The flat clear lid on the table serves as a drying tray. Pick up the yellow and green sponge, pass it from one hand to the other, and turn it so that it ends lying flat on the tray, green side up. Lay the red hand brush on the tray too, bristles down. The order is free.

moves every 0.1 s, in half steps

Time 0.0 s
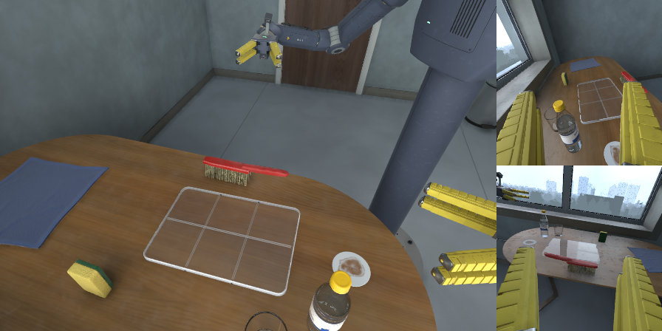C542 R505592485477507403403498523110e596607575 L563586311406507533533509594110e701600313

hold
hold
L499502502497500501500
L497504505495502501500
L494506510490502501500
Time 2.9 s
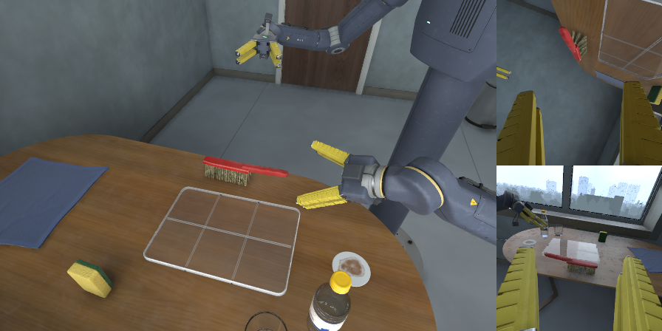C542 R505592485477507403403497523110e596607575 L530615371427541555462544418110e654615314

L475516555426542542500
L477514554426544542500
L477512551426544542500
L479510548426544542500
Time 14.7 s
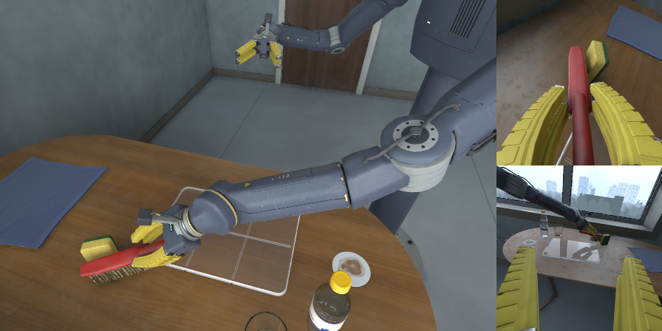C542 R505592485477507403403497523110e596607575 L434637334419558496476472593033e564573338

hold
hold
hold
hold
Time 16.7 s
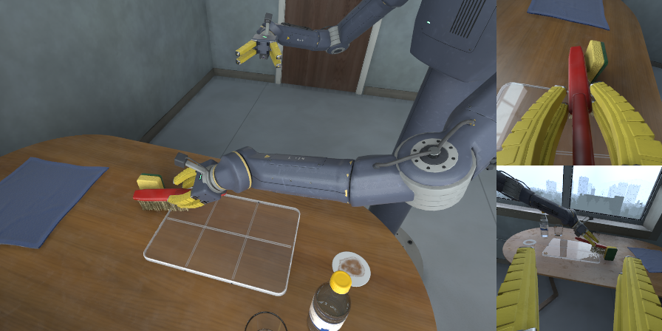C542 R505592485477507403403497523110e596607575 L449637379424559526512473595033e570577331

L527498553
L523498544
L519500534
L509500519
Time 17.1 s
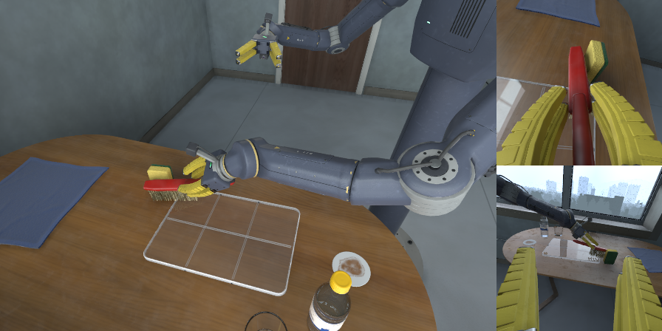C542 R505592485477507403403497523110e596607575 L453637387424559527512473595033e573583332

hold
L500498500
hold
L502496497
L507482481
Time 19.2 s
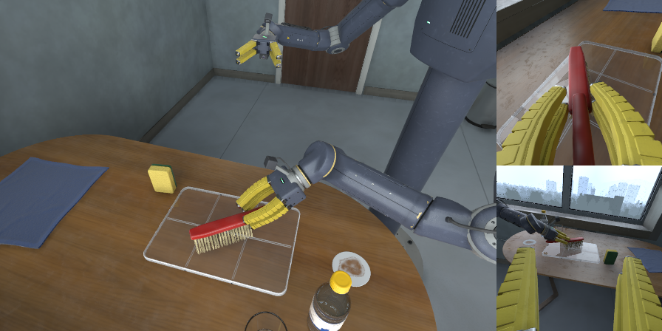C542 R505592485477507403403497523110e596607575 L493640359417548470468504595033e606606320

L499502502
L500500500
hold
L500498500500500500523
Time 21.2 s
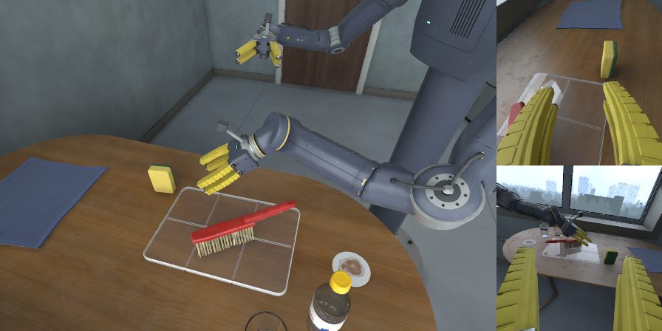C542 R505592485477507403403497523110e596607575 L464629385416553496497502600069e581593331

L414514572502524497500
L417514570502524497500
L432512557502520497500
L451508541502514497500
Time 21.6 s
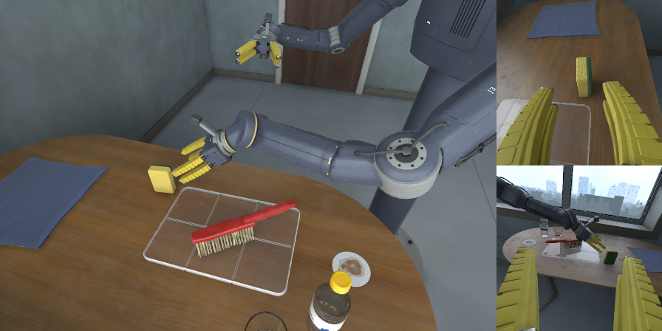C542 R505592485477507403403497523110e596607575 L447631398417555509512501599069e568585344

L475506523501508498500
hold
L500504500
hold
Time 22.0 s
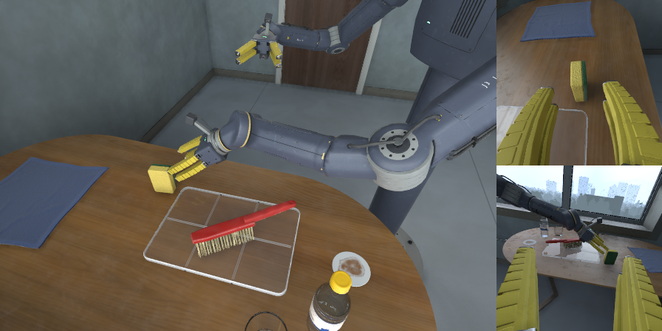C542 R505592485477507403403497523110e596607575 L445632400418556511514501599069e565583347

L496504500
L477516503
L456530507
L442540512501500498500
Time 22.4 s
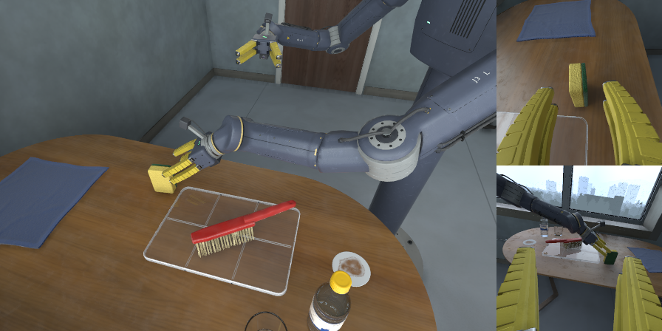C542 R505592485477507403403497523110e596607575 L439636401418556512514500599069e562582352

L438544510501500498481
L448538509
L462526505
L478512501499500502500
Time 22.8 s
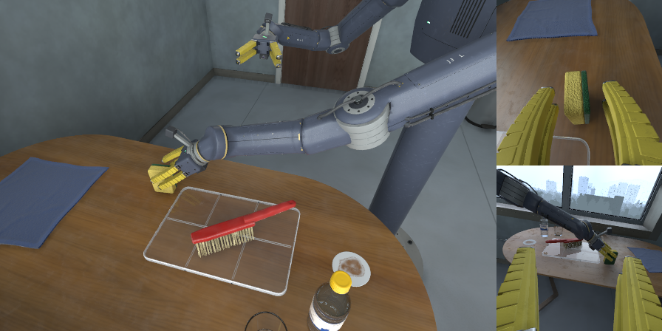C542 R505592485477507403403497523110e596607575 L429643403418556512515500599063e555578372

hold
hold
L500500500500500500470
L500500500
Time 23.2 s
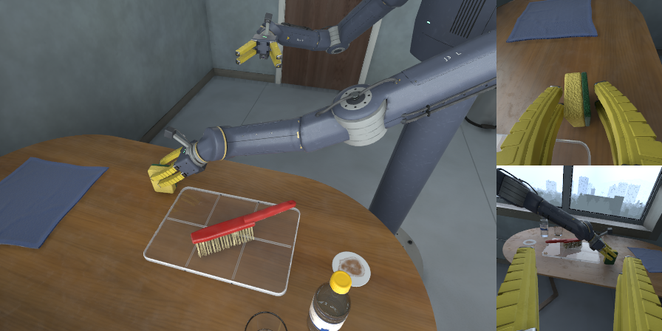C542 R505592485477507403403497523110e596607575 L429643403418556512515500599040e555578375

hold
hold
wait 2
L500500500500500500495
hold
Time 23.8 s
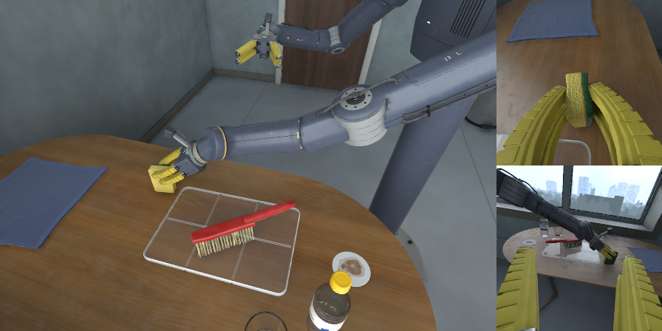C542 R505592485477507403403497523110e596607575 L429643403418556512515500599025e555578375

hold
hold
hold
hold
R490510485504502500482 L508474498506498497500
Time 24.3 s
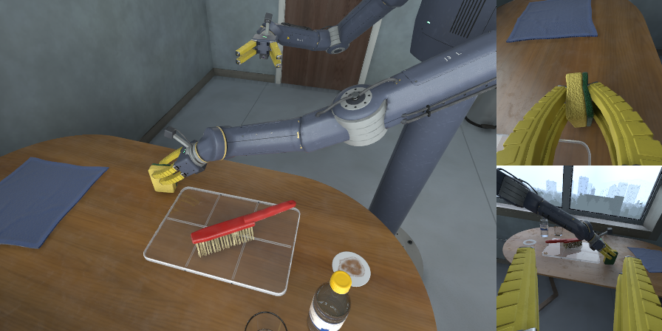C542 R505592485477507403403497523110e596607575 L429643403418556512515500599024e555578375

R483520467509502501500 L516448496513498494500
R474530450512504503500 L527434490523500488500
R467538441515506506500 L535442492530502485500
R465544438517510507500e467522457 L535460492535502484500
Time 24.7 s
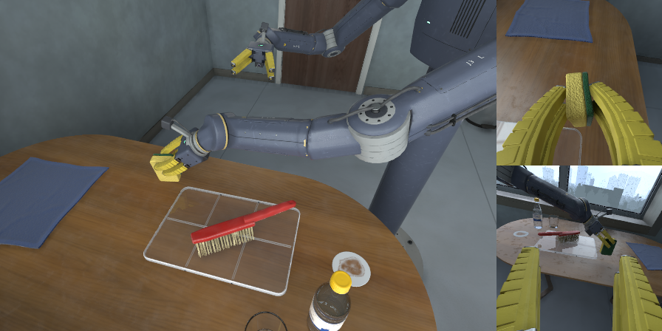C542 R499599474474515405404492525097e590609570 L435631401423560521513482598029e557574357

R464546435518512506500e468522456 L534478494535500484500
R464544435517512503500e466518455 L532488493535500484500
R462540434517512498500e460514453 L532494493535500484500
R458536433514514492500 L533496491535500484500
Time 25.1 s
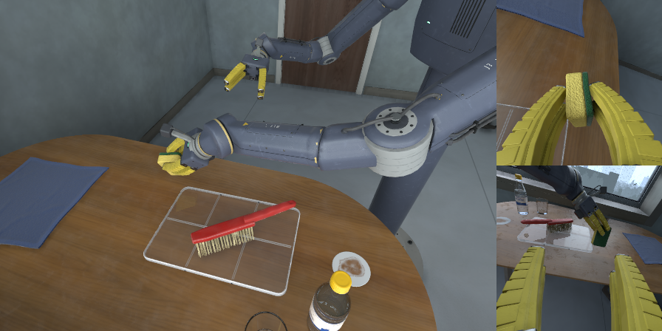C542 R491608460466526410406488532092e583613560 L441629400429561536509457590029e560572346

R455532434513512487500 L534496494535500484500
R453526433509510480500 L533496491533500483500
R453522433507506476500 L532496493532500484500
R454520431505502475500 L532496493534500485500
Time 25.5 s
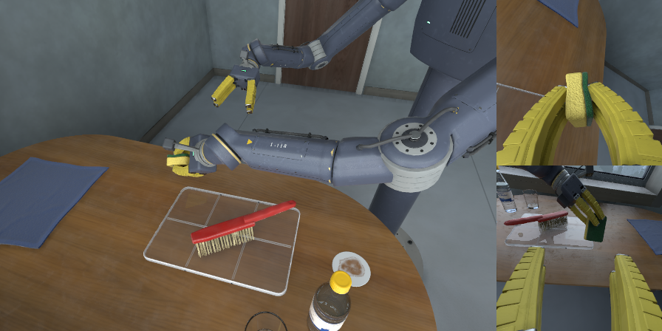C542 R483613447465535413407498537092e570613549 L447628399435559549503438579024e564575339

R453518430505498473500e430486429 L532498493535500484500
R453514430503496472500 L530496492535500484500
R455514430502494473500 L531496495534500485500
R458514433503492476500 L532496493534500485500
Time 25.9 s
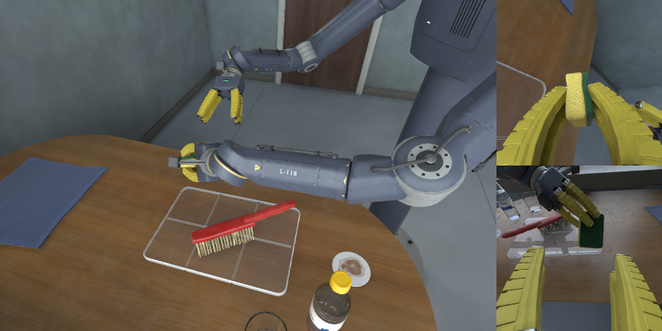C542 R472617431477543413407517533092e556609533 L455627397442551564493419558024e570581335

R460516437505492480500 L530496492532500484500
R467512450505494484500 L524496495526500487500
R477510463503496488500 L518498497519500491500
R490506482 L510498499
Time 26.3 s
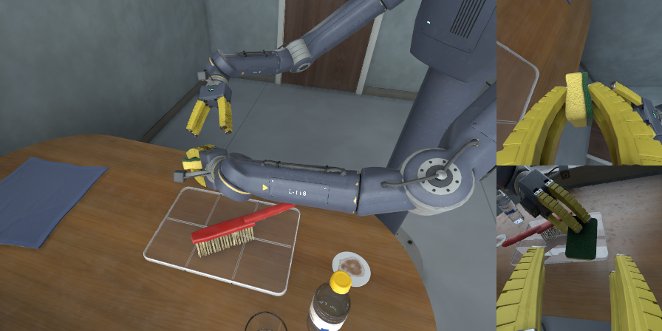C542 R466619421486547413408527529092e545603521 L459626396446543572486411543024e574586333

R496502495
L500500500500500500500
hold
R500502496
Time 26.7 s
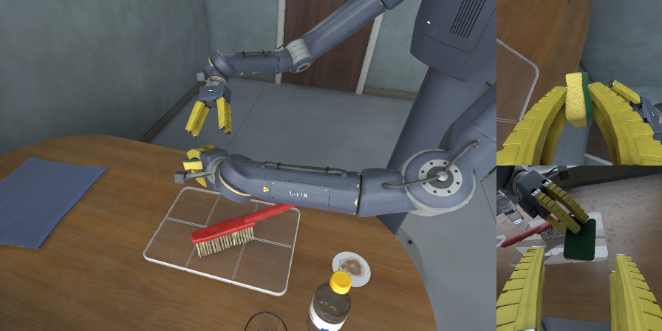C542 R466619421486548413408527530092e545603520 L460626396446543572486411543024e575587333

R497512477
R493524456
R491532441498500499500
R489534440497500498485
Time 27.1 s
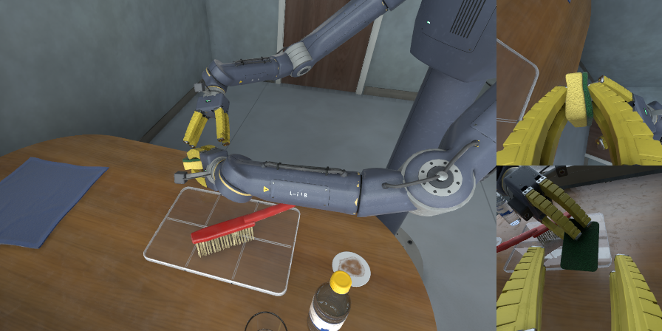C542 R464624411487547413408528529092e544603512 L460626396446543572486411543024e575587333

R491528448
R493520461
R496512479500500500500
hold
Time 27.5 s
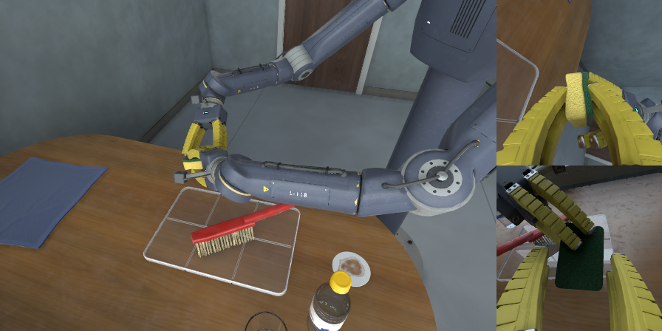C542 R463628404487546412409529529079e543603503 L460626396446543572486411543024e574587333

hold
R500498500500500500473
R500500500
hold
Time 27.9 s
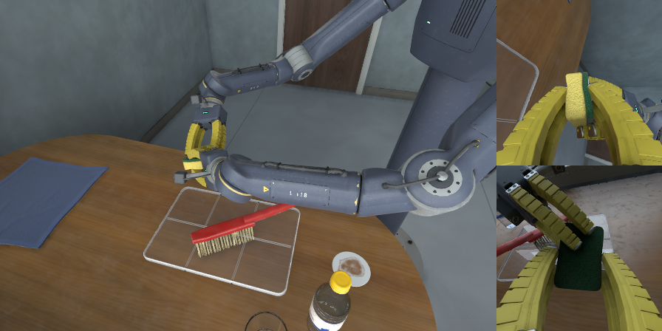C542 R463628404487546412408529528056e543603503 L460626396446543572486411543024e574587333

hold
L500500500502500501524
hold
R500500500500500500496 L500500500500500500500
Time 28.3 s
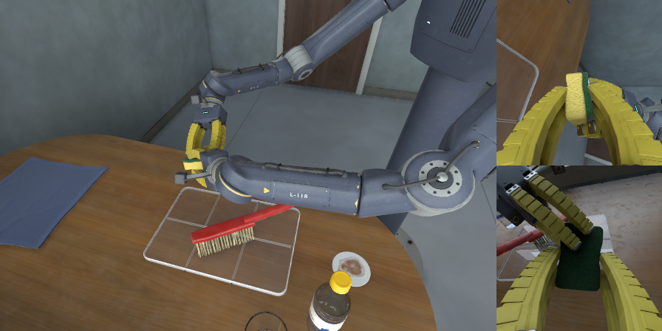C542 R463628404487546412409529529055e543603503 L460626396446543572486411543024e575587333

hold
hold
hold
hold
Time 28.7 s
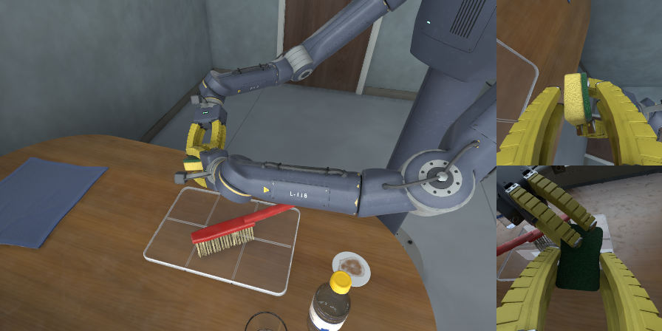C542 R463628404487546412409529529054e543603503 L460626396446543572486411543049e575587333

hold
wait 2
L515490483500500500513
R499502497502500501500 L528478463
R498508483510500503500 L544468440496500500500e538478427
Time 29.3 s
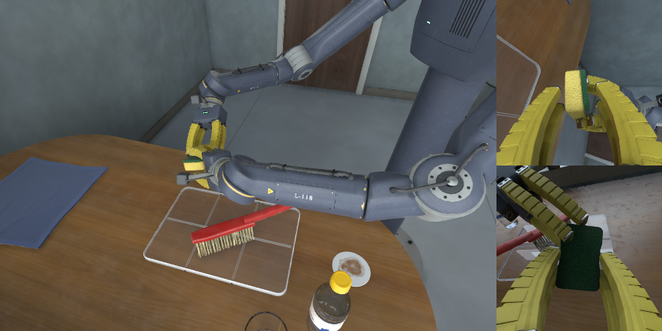C542 R463628404487546412408528529054e543603503 L463624392445543572486411543049e578586329

R494518466520500505500 L553466434490502501500e544466417
R491526448530500508500 L557470431480504502500e545454415
R489532440537500512500 L556480436473506503500e541448422
R488536437540502512500 L553482441467506504500
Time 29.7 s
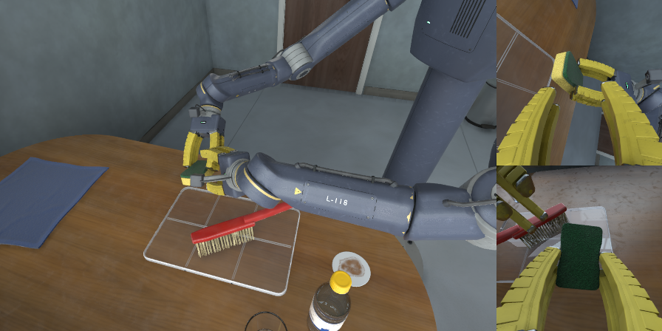C542 R461633395484561423407517533054e539597493 L474618379446551567488417555064e587577311

R487540439538502511500 L550484446467506504500
R489554440533502510500 L541486457473504503500
R490568450527502509500 L530492469481504501500
R494566466516500505500 L516496484
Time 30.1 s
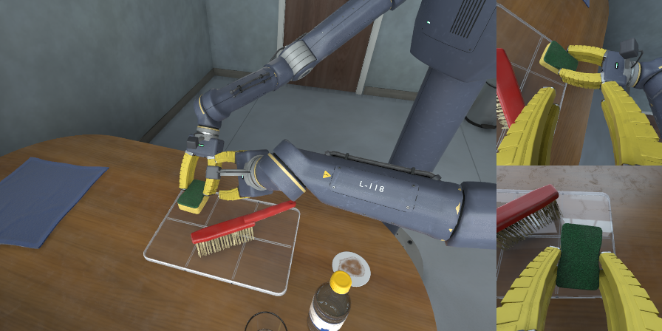C542 R459645382478576439407502536054e537589474 L483615369446562557492429570064e593568301

R497552482 L506498494
R497532494502502501500 L500500500500500500500
R499518497
hold
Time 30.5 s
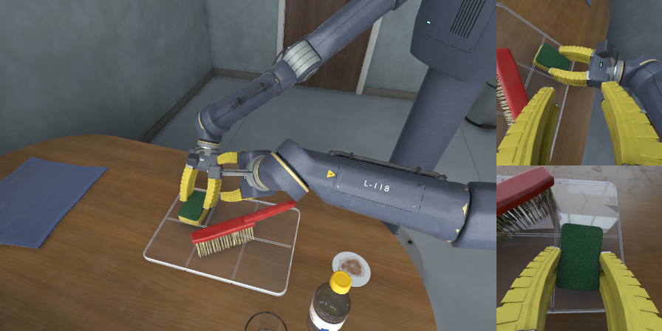C542 R458652380478578441407500536054e538587466 L484615369446563556492430571064e594568301

hold
hold
hold
R502502501500500500524 L512486500
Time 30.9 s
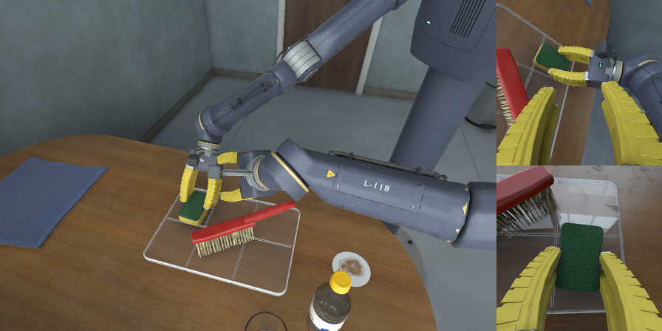C542 R458652380477578441407500536054e538587466 L484615369446563557492430571064e594568301

R501498503500500500532 L526470499
R502476508 L540454496
R505452515500498500500 L546446497
R509428524500494500500 L549442496
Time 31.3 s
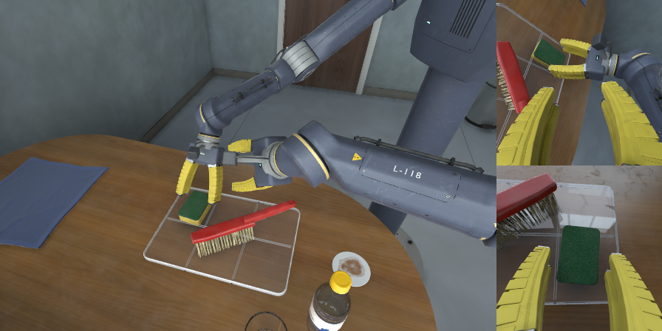C542 R459646382478578441406500535085e538589471 L492605368446563556492430571064e599563295

R514416531500488500500 L547444495e530460469
R515412537498480499500 L537458496
R516416540498474499500 L526468499
R512432535500476500500 L513484501
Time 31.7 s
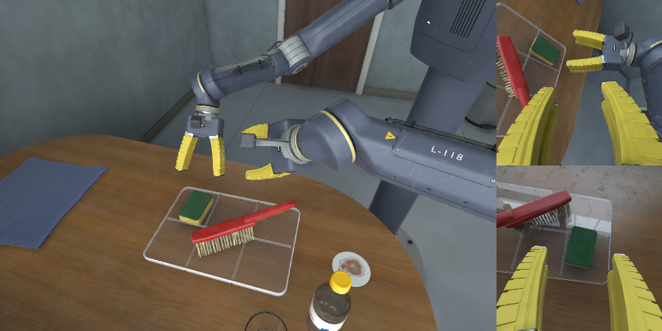C542 R462628390486578439402499522087e534589484 L499597368446563556492430571064e605557290

R509450524500482500500
R506472513499490497500
R502490504499496497500
hold
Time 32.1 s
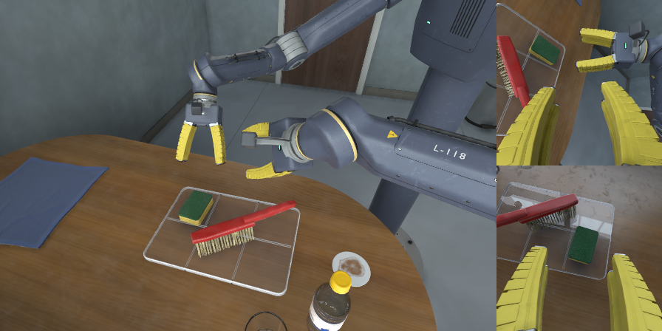C542 R463623392490578438401500516087e532586488 L499596367446563556492430571064e605556290

hold
hold
hold
hold
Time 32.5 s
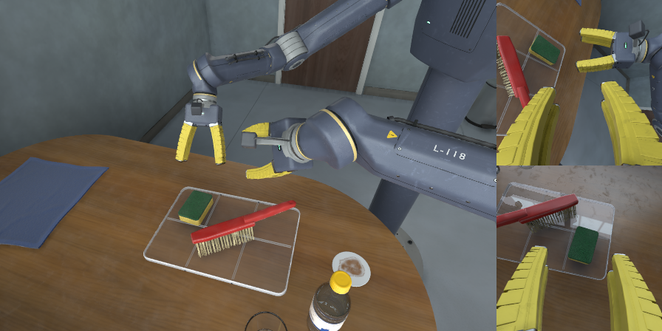C542 R463623392490578438401500516087e532586488 L499596367446563557492430571064e605556290

hold
hold
hold
hold
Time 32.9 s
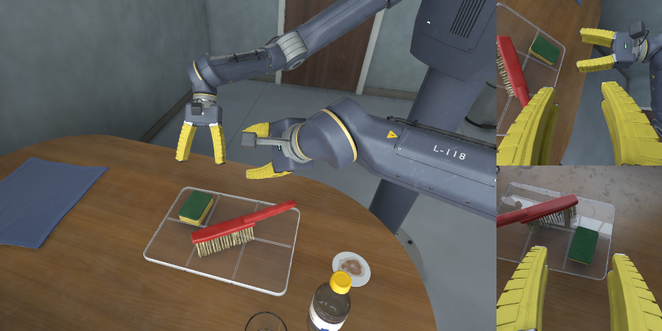C542 R463623392490578438401500516087e532586488 L499596367446563557492430571064e605556290

done
